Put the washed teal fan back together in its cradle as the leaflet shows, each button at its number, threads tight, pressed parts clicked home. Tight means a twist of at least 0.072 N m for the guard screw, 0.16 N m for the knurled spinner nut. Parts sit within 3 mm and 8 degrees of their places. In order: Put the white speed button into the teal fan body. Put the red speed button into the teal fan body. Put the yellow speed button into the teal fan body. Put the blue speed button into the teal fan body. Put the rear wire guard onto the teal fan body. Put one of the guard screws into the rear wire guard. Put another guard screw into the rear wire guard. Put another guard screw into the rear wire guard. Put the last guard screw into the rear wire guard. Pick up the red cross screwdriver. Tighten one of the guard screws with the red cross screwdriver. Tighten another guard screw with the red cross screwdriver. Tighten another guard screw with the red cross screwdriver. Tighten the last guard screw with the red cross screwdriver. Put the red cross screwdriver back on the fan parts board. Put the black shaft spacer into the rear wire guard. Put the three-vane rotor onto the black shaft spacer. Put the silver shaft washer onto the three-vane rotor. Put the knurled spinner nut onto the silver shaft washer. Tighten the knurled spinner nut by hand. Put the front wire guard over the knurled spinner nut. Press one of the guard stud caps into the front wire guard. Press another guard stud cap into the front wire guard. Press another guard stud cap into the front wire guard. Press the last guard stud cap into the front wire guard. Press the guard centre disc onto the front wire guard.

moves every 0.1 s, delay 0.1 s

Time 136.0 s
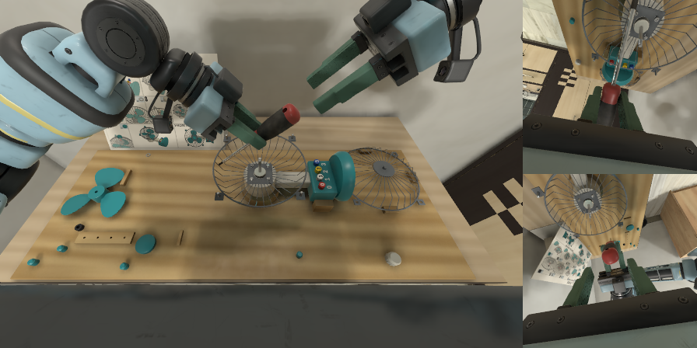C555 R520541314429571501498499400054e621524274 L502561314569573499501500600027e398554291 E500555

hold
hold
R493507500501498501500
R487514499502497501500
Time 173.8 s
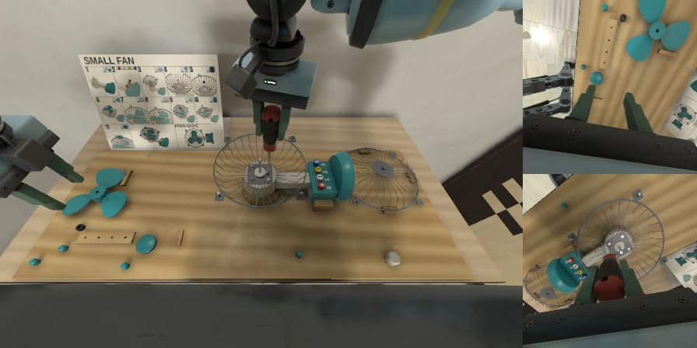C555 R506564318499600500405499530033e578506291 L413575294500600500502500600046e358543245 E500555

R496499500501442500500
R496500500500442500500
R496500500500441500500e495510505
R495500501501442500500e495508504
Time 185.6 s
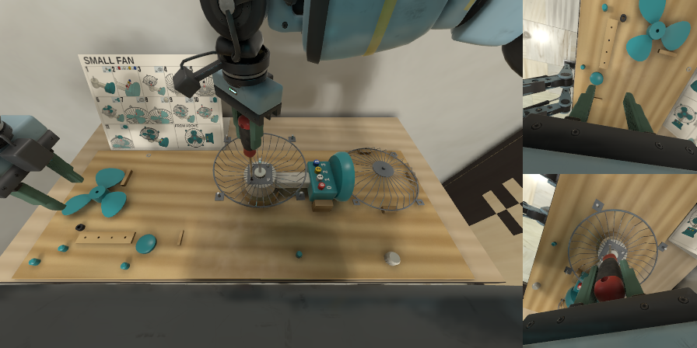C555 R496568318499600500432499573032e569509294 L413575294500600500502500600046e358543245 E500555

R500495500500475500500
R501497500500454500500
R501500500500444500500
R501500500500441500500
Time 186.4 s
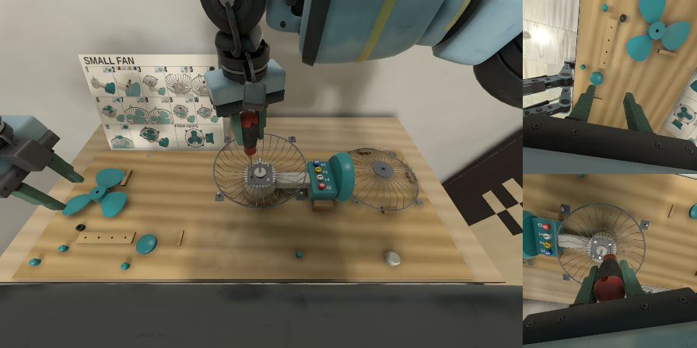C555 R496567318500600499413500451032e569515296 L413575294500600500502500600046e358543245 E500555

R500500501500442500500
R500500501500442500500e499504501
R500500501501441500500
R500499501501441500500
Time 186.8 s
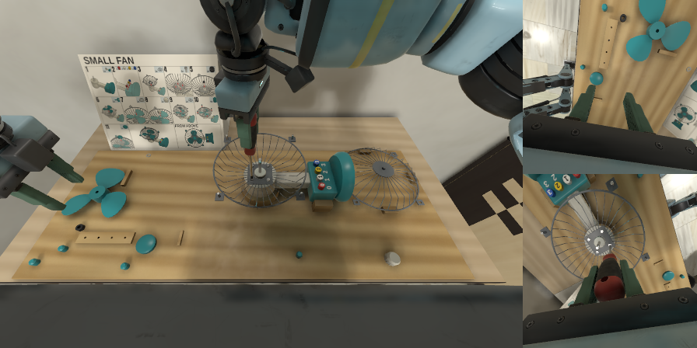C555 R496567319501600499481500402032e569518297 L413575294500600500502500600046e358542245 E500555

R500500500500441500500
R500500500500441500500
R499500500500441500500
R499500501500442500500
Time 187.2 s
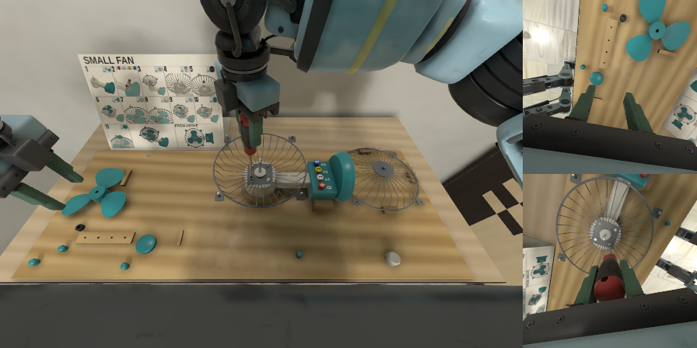C555 R496567319501600500555500416032e569522298 L413575294500600500502500600046e358542245 E500555

R499500500500441500500
R499500500501441500500e501501500
R500500500501441500500
R500499500500442500500
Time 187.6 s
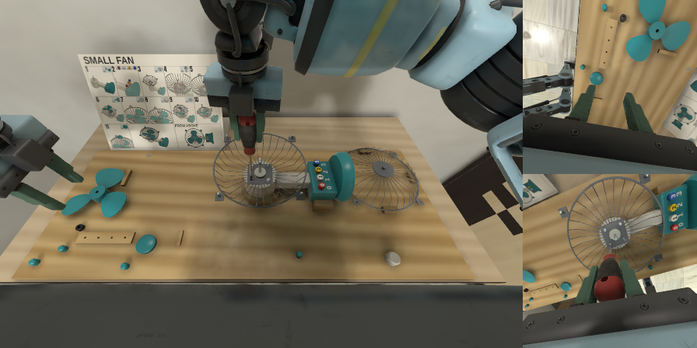C555 R496567319500600501600500499032e569524298 L413575294500600500502500600046e358543245 E500555

R499500500500442499500
R499501499501445500500
R499503499501465500500
R500505500500487500500
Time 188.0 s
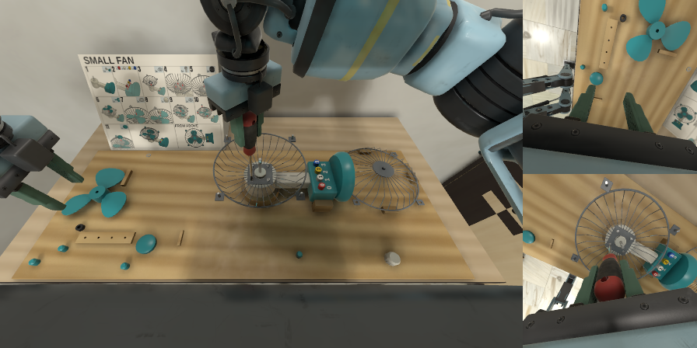C555 R496567319499600501570500571032e569527299 L413575294500600500502500600046e358543245 E500555

R500504500
hold
hold
R500501500499524500500
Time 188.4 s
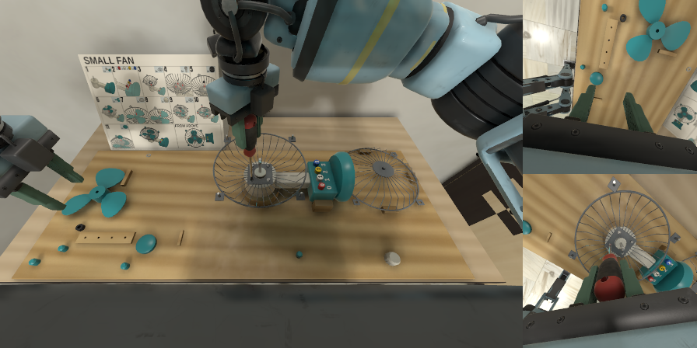C555 R495568319499600501566500575032e569528299 L413575294500600500502500600046e358543245 E500555

R501501500499548500500
R501502500499558500500
R501502500499559500500
R501502500499559500500e500493498
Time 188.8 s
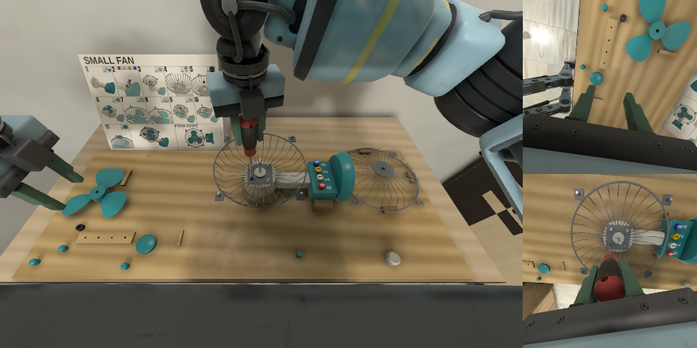C555 R496568319500600501596500528032e569527299 L413575294500600500502500600046e358543245 E500555

R501503500499559500500
R501503500499559500500
R500503500499559500500
R500503499499559500500
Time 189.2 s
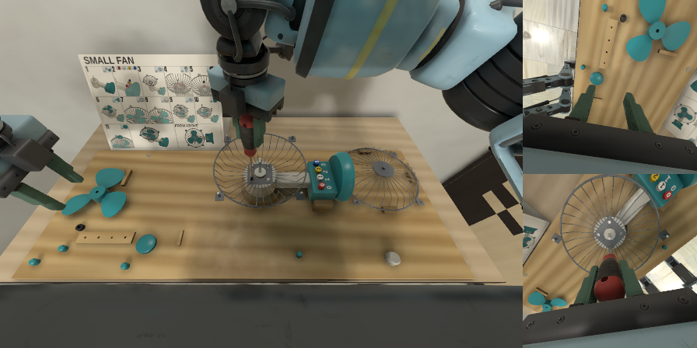C555 R496568319500600501583500445032e569524299 L413575294500600500502500600046e358543245 E500555

R500503499500559500500
R500503499500559500500
R500503499499559500500e501492498
R500503500499559500500
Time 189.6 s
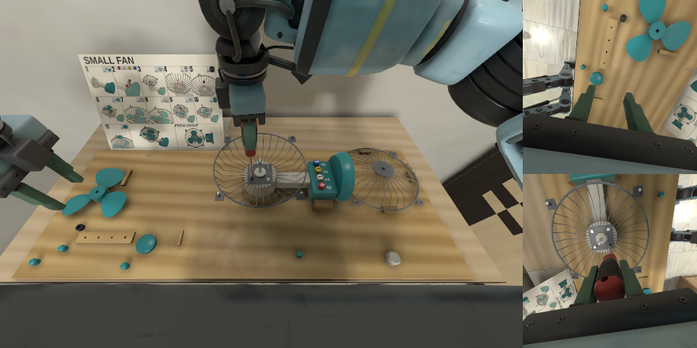C555 R496568319501600500500500400032e569522298 L413575294500600500502500600046e358543245 E500555

R500503499499559500500
R500503499500559500500
R500503499500558500500
R499503500499558500500
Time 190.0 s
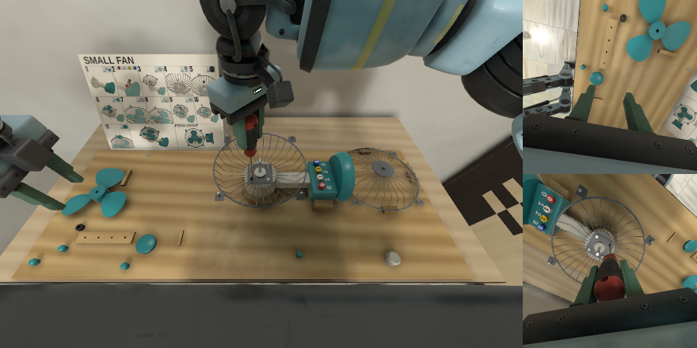C555 R496568319500600500423500436032e569518297 L413575294500600500502500600046e358543245 E500555

R499503500499559500500
R499503500500559500500e500490497
R499503500500559500500
R499503500499559500500
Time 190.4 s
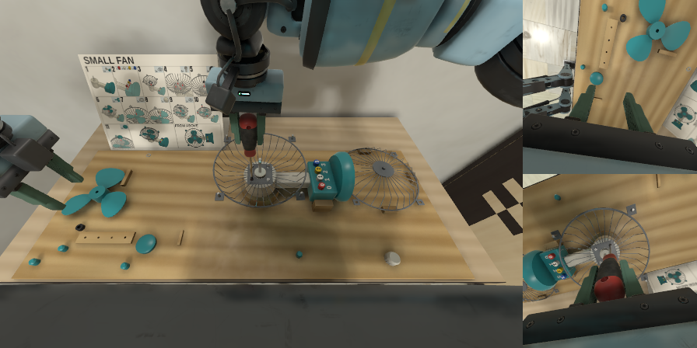C555 R496568318500600499400500507032e569515296 L413575294500600500502500600046e358543245 E500555

R499503500499554500500
R499503500500535500500
hold
R500503500500502500500
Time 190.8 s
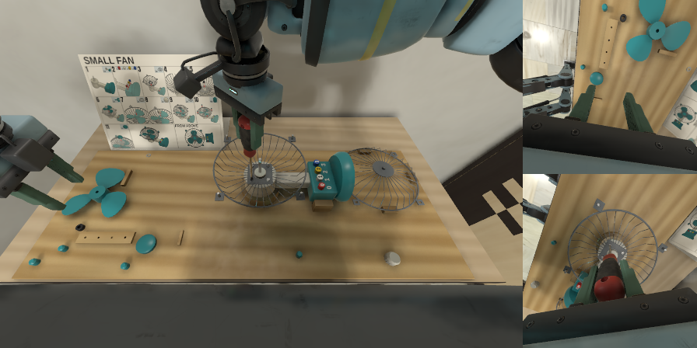C555 R496569319499600500431500573032e569511295 L413575294500600500502500600046e358543245 E500555

hold
R500502500
R500499500
R500495500500495500500
R501494500500475500500e499499500
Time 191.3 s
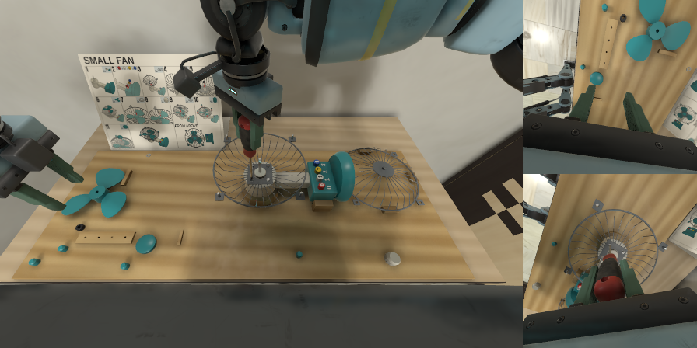C555 R496568318499600500432500573032e569511295 L413575294500600500502500600046e358543245 E500555

R501497500500454500500
R501500500500443500500
R501500500500441500500
R500499500501441500500
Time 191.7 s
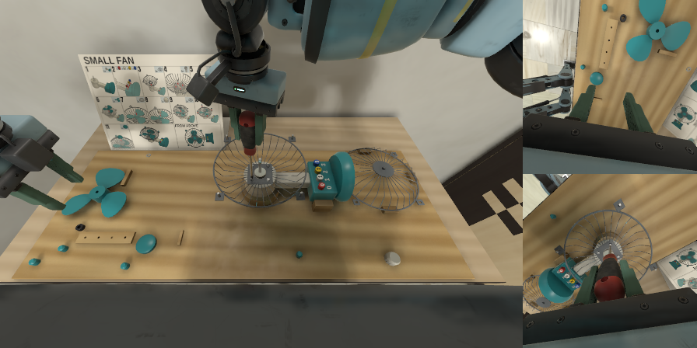C555 R496567318500600499403500525032e569513296 L413575294500600500502500600046e358543245 E500555

R500500501501442500500
R500500500500441500500
R500500501500441500500e498506502
R501500501501441500500
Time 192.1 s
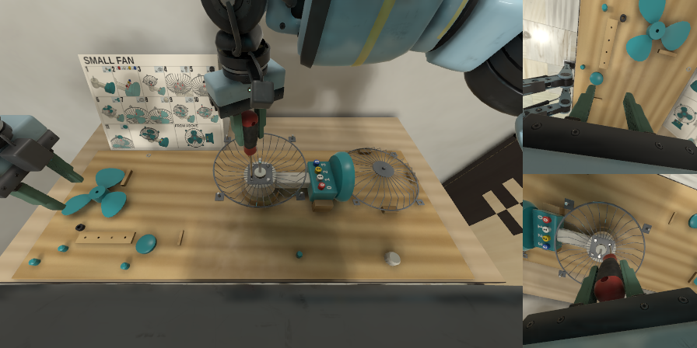C555 R496567319500600499413500451032e569518297 L413575294500600500502500600046e358543245 E500555

R501500501501441500500
R500500501500441500500
R499500501500442500500
R499500500500442500500
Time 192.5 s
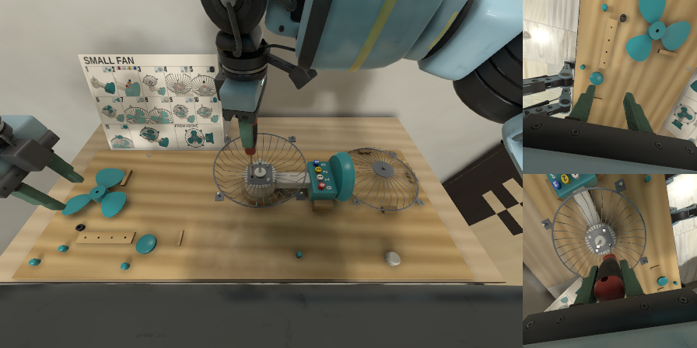C555 R496567319501600500482500402032e569521298 L413575294500600500502500600046e358543245 E500555

R500499500501441500500e499503501
R500500500500441500500
R499500501500441500500
R499500500500441500500
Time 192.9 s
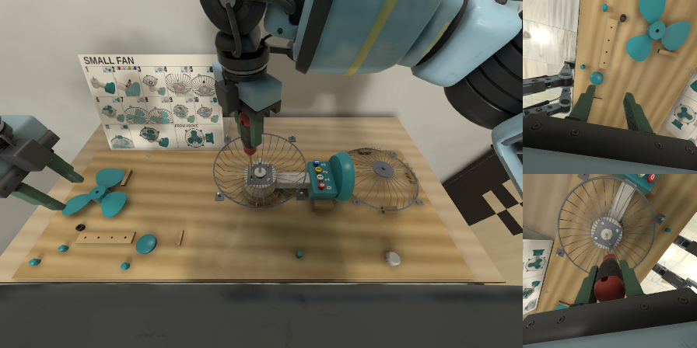C555 R496567319501600501571500430032e569523298 L413575294500600500502500600046e358543245 E500555

R499500500501441500500
R499500500501441500500
R500500500501441500500
R500500499500441499500e501501500
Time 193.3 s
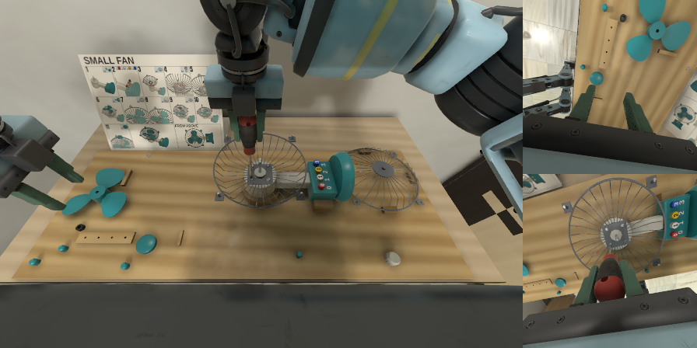C555 R496567319500600501600500509032e568526299 L413575294500600500502500600046e358543245 E500555

R500500499500445499500
R499502499500465500500
R499505500500487500500
R500505500
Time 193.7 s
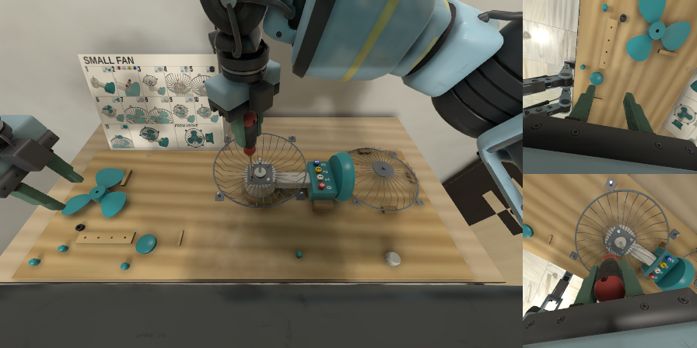C555 R495567319499600501568500574032e568527299 L413575294500600500502500600046e358543245 E500555

hold
hold
hold
R501501500499524500500
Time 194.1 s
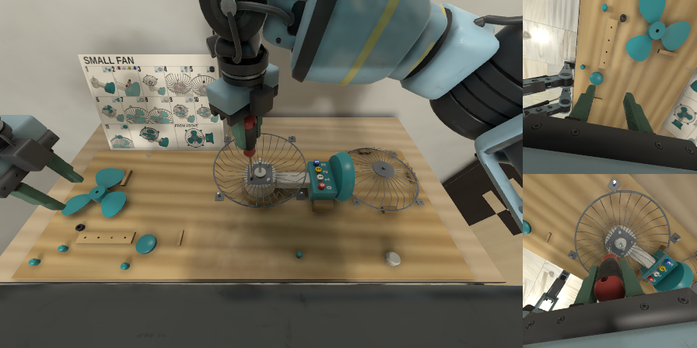C555 R495568319500600501566499575032e569528299 L413575294500600500502500600046e358543245 E500555

R501501501499548500500
R501502501499558500500
R501502500499559500500
R501502500500559500500
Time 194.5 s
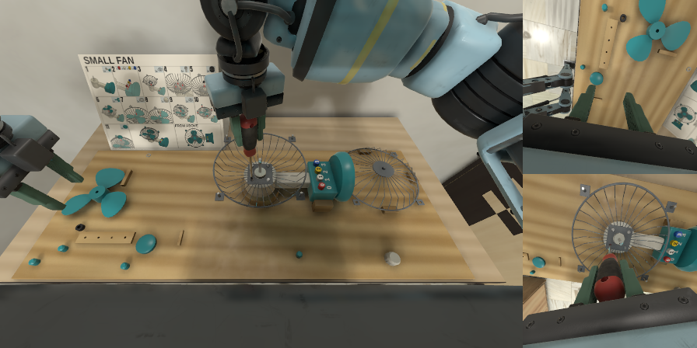C555 R496569319500600501596500528032e569527299 L413575294500600500502500600046e358543245 E500555

R501502500500559500500
R500502500499559500500e499495499
R501502500499559500500
R501502499500558500500
